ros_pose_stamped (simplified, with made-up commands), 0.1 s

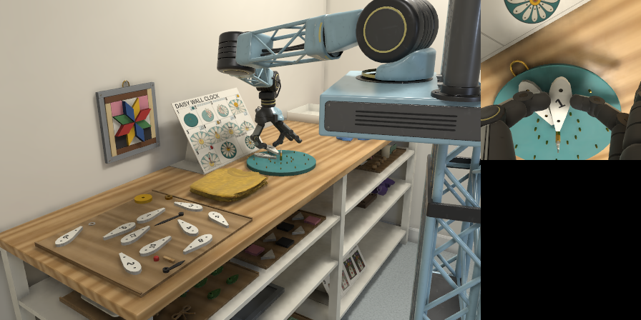R 565 -640 49, -2 -3 -100, -69 -72 3, 27, tips 0 -27 158, 30 121 160, 0 23 161, -30 125 156. Base. Camera 4 1023 583, 37 -87 -32, -93 -38 -3
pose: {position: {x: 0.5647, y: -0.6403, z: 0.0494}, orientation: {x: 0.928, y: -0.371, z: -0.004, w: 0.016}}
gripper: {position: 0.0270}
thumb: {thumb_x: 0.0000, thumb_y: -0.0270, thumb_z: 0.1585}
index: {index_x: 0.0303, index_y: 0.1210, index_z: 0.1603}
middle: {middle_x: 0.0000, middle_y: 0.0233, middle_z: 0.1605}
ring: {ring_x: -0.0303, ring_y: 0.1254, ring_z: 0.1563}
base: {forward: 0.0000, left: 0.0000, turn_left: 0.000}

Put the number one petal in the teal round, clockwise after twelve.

pose: {position: {x: 0.5648, y: -0.6404, z: 0.0482}, orientation: {x: 0.928, y: -0.371, z: -0.007, w: 0.013}}
gripper: {position: 0.0122}
thumb: {thumb_x: 0.0000, thumb_y: -0.0180, thumb_z: 0.1544}
index: {index_x: 0.0303, index_y: 0.1261, index_z: 0.1551}
middle: {middle_x: 0.0000, middle_y: 0.0093, middle_z: 0.1536}
ring: {ring_x: -0.0303, ring_y: 0.1255, ring_z: 0.1566}
